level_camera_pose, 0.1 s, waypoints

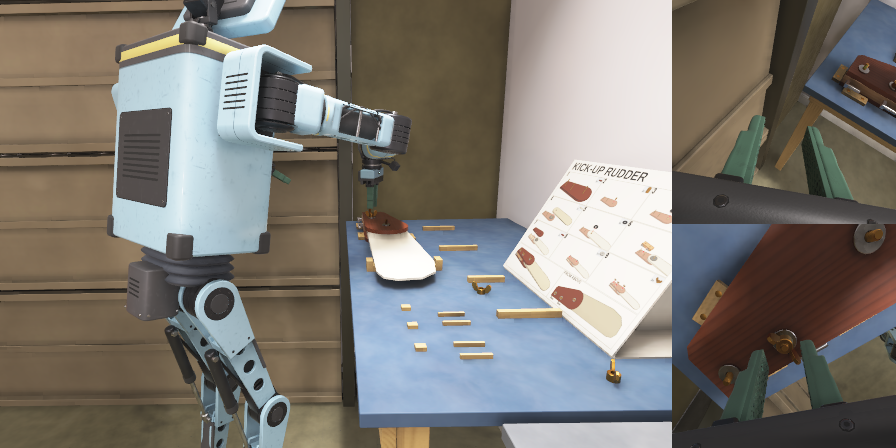R 118 252 1378, 0 100 1, -38 1 -93, 30. L -189 179 1507, 75 57 34, 41 0 -91, 35. Base. Camera 348, 0 23 97, 100 2 0
R529563595500600501462501407030 L453545627575557534541500409035 B500500500

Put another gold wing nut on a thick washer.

R551560577500600501482501402030
